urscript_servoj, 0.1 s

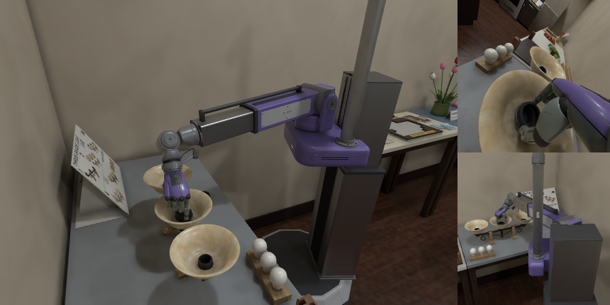R joints -32 86 194 37 -80 -83, 570 455 155, 0 0 -100, -34 94 0, 25, tips 15 14 122, 15 75 123, 7 33 70, -8 29 64, -17 31 56. Torso joints 703. Base. Camera 447 1177 726, -2 -90 -44, -100 2 1
servoj([-0.5544, 1.5013, 0.194, 0.6409, -1.3901, -1.4451])
rq_move(188)
set_thumb([0.015, 0.014, 0.122])
set_index([0.015, 0.075, 0.123])
set_middle([0.007, 0.033, 0.070])
set_ring([-0.008, 0.029, 0.064])
set_little([-0.017, 0.031, 0.056])
set_torso([0.703])
set_base([0.000, 0.000, 0.0000])

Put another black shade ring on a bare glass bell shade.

servoj([-0.5545, 1.4947, 0.195, 0.6413, -1.3839, -1.4492])
rq_move(229)
set_thumb([0.017, 0.037, 0.117])
set_index([0.018, 0.053, 0.119])
set_ring([-0.008, 0.029, 0.063])
set_little([-0.017, 0.031, 0.057])
set_base([0.000, 0.000, 0.0001])
